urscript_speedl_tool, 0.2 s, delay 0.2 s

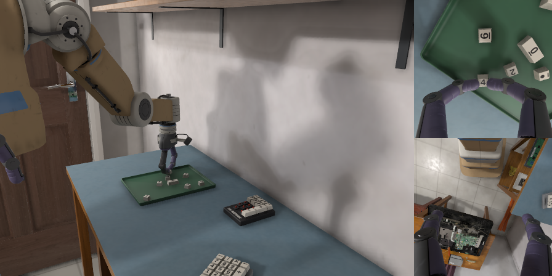R -292 179 355, 0 100 0, 72 0 69, 126, tips 0 -74 146, 0 74 147. L -133 501 1149, 0 100 0, -30 0 -95, 10, tips 0 13 130, 0 -13 130. Base. Camera 514, 0 31 95, 100 0 0

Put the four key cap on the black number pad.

speedl(in_tool([-0.001, -0.002, 0.000, 0.00, 0.00, 0.00]), a=5) # right
rq_move(0) # right
set_thumb([0.000, 0.000, 0.000]) # right
set_index([0.000, 0.000, 0.000]) # right
speedl(in_tool([0.195, 0.113, -0.064, -0.02, -0.01, -0.52]), a=5) # left
rq_move(255) # left
set_thumb([0.000, -0.005, -0.004]) # left
set_index([0.000, 0.005, -0.005]) # left
set_base([0.000, 0.000, 0.00])
